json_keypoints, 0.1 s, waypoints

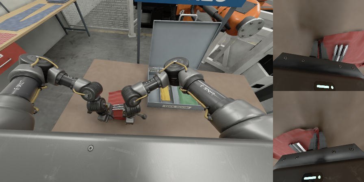R 297 62 834, 0 14 -99, -100 -2 0, 8. L 304 188 835, -2 -14 -99, 99 -17 0, 7. Base. Head 2 58. Camera 118 2 1492, 53 2 -85, 4 -100 0
{"right": {"points": [297.1, 45.2, 953.1, 310.9, 61.9, 834.3, 283.3, 61.3, 834.2]}, "left": {"points": [306.7, 204.9, 953.4, 317.6, 185.8, 834.6, 290.8, 190.4, 834.5]}, "base": [0.0, 0.0, 0.000], "head": [0.036, 1.013]}

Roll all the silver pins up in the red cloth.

{"right": {"points": [302.5, 45.6, 950.9, 315.1, 62.3, 832.0, 288.1, 61.7, 832.1]}, "left": {"points": [309.7, 204.6, 951.3, 320.6, 185.5, 832.6, 294.5, 190.1, 832.4]}, "base": [0.1, 0.0, 0.001], "head": [0.038, 1.013]}
